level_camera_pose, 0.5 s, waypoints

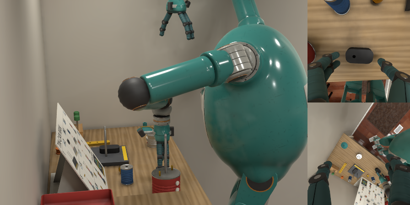R 86 301 2092, -1 100 1, 76 1 -65, 126, tips 0 -75 146, 12 74 147, -12 74 147. L 18 696 1681, 0 100 0, -5 0 100, 91, tips 0 55 146, 12 -54 147, -12 -54 147. Base. Camera 745, 0 27 96, 100 2 0
R521575773499600501576501435126t500500500i500500500m500500500 L505674670500600500495500600091t500500500i500500500m500500500 B500500500

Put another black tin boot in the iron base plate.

L505681670500600500495500600066t500492500i500510499m500510500
